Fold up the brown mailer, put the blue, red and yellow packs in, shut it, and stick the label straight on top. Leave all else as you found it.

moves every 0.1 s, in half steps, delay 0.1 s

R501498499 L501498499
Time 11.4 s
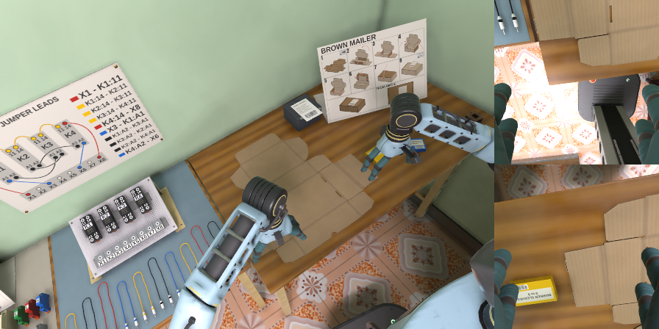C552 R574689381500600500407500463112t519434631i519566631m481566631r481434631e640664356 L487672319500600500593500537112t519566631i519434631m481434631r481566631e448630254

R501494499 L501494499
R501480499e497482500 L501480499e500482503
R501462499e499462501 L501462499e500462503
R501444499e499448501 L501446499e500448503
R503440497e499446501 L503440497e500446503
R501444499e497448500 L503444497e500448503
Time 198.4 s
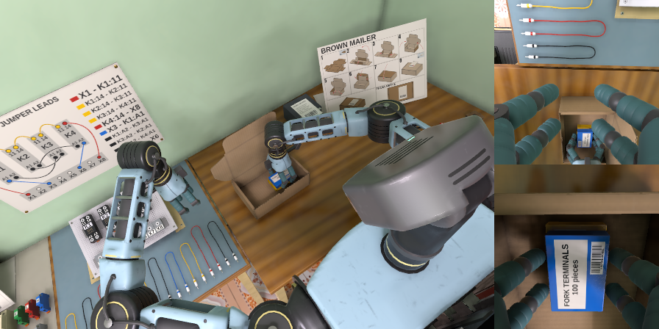C552 R492713397500600500553500415060t519462631i519538631m481538631r481463631e568648387 L429659349511599507448500585030t519523631i519477631m481477631r481523630e420632273

Rm500502500
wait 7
R503494500
R503466500
R506432500
R523400502500502500500
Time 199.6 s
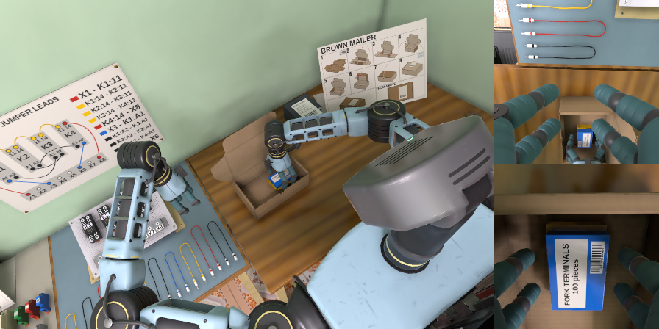C552 R492712397500600500553500415073t519455631i519544631m481544631r481456631e568647387 L429659349511599507448500585030t519523631i519477631m481477631r481523630e420632273

R548390506500506500500
R593422514500514500500
R630462524500520500500
R656494529499524499500
R666506533499524499500
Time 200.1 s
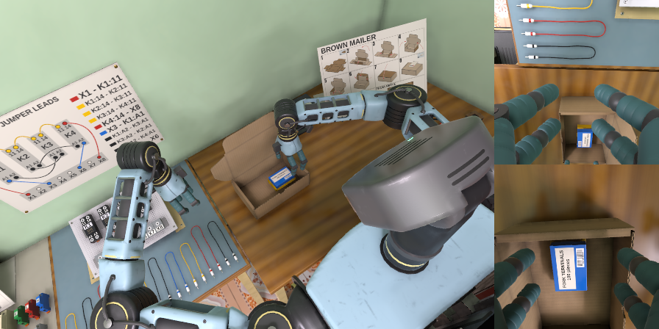C552 R505694399499600501548501412073t519455631i519544631m481544631r481456631e582640391 L429659349512599507448500585030t519523631i519477631m481477631r481523630e420632273

R666508533499526499500
R664510534499526499500e643494468
R663510535499526499500e634486457
R663510538499526499500
R664510540499526499500
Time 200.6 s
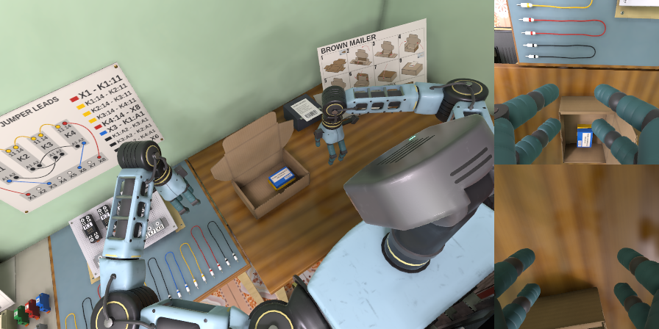C552 R539696407499600501530501405073t519455631i519544631m481544631r481456631e614639387 L429659349512599507448500585030t519523631i519477631m481477631r481523630e420632273

R664510540499526499500
R663510538500526497500
R662510537500524497500
R663510535500524497500
R663508535500526497500
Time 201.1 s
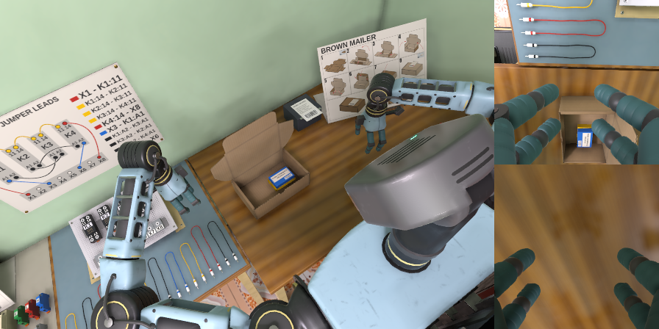C552 R574698416499600500512501401073t519455631i519544631m481544631r481456631e637637372 L429659349511599507448500585030t519523631i519477631m481477631r481523630e420632273

R662508537500526497500
R662508537501526499500
R660510538500526500500
R662508537501526499500
R660508538501526499500
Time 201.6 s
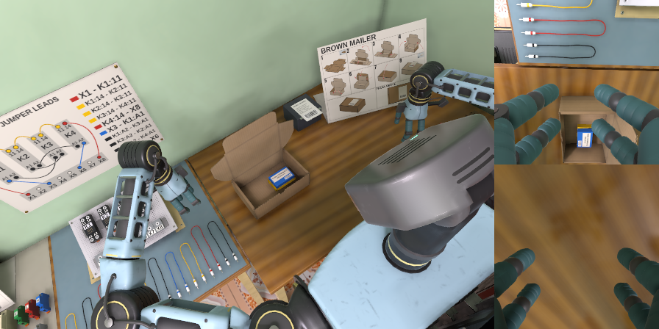C552 R608700424499600500493500400073t519455631i519544631m481544631r481456631e648634359 L429659349511599507448500585030t519523631i519477631m481477631r481523630e420632273

R659508537500524497500
R649508536501524499500
R637508531501522499500
R613506525501518499500
R587504520500514497500
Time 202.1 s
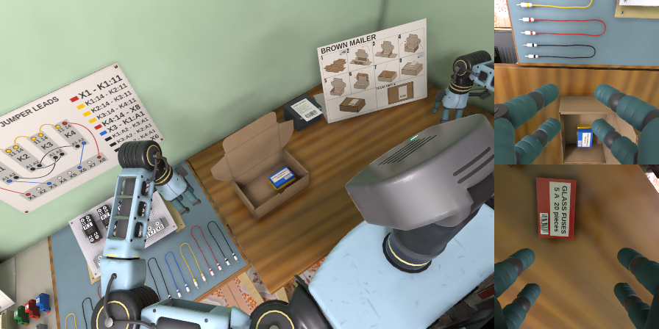C552 R641702432499600500475499403073t519455631i519544631m481544631r481456631e649633357 L429659349511599507448500585030t519523631i519477631m481477631r481523630e420632273

R551500512
R523500505
R506498500
hold
hold
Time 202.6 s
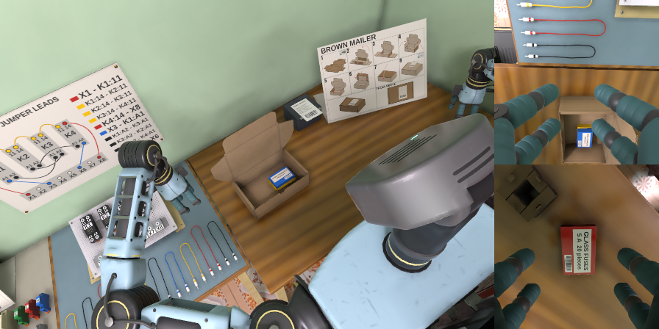C552 R653703435500600499469499405073t519455631i519544631m481544631r481456631e648634360 L429659349511599507448500585030t519523631i519477631m481477631r481523630e420632273

hold
hold
R497498497
R494498497
hold
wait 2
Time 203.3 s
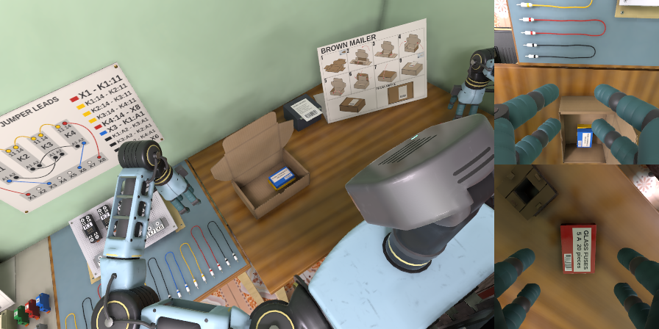C552 R653703435500600500469500405073t519455631i519544631m481544631r481456631e648634360 L429659349511599507448500585030t519523631i519477631m481477631r481523630e420632273

R500512497
R500528497500498500500
R498546496500496500500
R498554496
R498554496503496500500
R500548497
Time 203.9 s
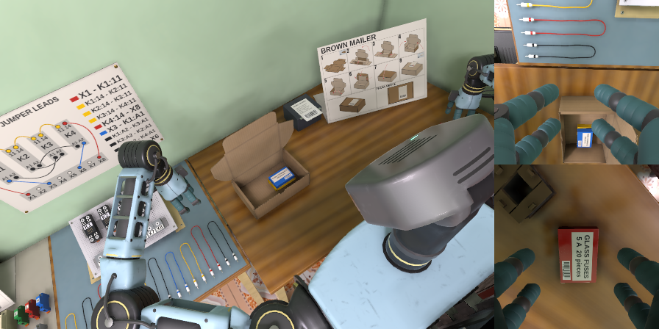C552 R652710435500600499471499404073t519455631i519544631m481544631r481456631e647635361 L429659349511599507448500585030t519523631i519477631m481477631r481523630e420632273

R500536497
R500526497500500500500
hold
hold
hold
